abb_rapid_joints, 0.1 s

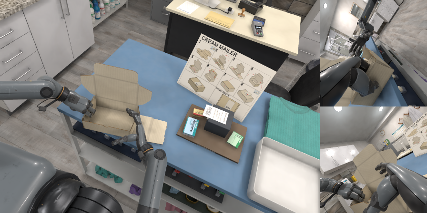R joints -11 21 -7 103 113 -44 -22, 482 -89 974, 5 99 -16, 96 -1 26, 96, tips 17 -29 114, 31 121 113, 6 123 115, -20 122 112. L joints 33 57 -58 106 88 -33 -65, 528 98 910, 34 -16 -93, 6 99 -15, 3, tips 18 -39 122, 25 -60 123, 6 -57 124, -14 -42 57. Torso joints 787. Base. Camera 15 -315 1767, 62 10 -78, 31 -94 12
T_ROB_R: MoveAbsJ [-11.4,20.7,-7.2,102.9,113.2,-43.7,-21.6], vmax, fine, tool0;
T_ROB_R: g_MoveTo 96.0;
T_ROB_R: Set_thumb [16.6,-29.3,113.7];
T_ROB_R: Set_index [30.8,121.4,113.2];
T_ROB_R: Set_middle [5.6,122.8,114.8];
T_ROB_R: Set_ring [-19.5,121.9,111.6];
T_ROB_L: MoveAbsJ [33.1,57.2,-58.1,105.8,88.0,-32.6,-65.2], vmax, fine, tool0;
T_ROB_L: g_MoveTo 2.7;
T_ROB_L: Set_thumb [18.4,-39.2,121.8];
T_ROB_L: Set_index [24.7,-59.7,123.4];
T_ROB_L: Set_middle [5.6,-57.3,123.6];
T_ROB_L: Set_ring [-13.5,-42.5,57.2];
Set_torso [787.1];
Set_base [0.0,0.0,0.0];

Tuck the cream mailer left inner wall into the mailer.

T_ROB_R: MoveAbsJ [-13.3,21.8,-7.0,104.7,113.8,-43.4,-20.8], vmax, fine, tool0;
T_ROB_R: Set_thumb [16.7,-29.8,113.9];
T_ROB_R: Set_index [31.1,121.3,114.0];
T_ROB_R: Set_middle [5.6,123.0,114.9];
T_ROB_R: Set_ring [-19.7,121.8,111.4];
T_ROB_L: MoveAbsJ [36.2,57.1,-61.9,106.9,82.4,-33.5,-59.7], vmax, fine, tool0;
T_ROB_L: g_MoveTo 0.0;
T_ROB_L: Set_thumb [21.1,-64.6,109.3];
T_ROB_L: Set_index [23.7,-45.6,117.4];
T_ROB_L: Set_middle [5.6,-40.3,113.6];
T_ROB_L: Set_ring [-13.4,-42.7,57.8];
